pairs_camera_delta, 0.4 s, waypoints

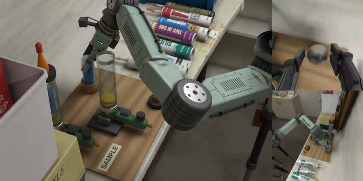R -152 -95 1222, -47 60 65, 17 -66 73, 57. Base. Camera 877, 0 -74 -67

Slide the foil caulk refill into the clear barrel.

position x=+0 y=+0 z=+0 rotation rx=-0.1 ry=+0.1 rz=-0.2 grip=-18 | base forward=+0 left=+0 turn_left=+0.0
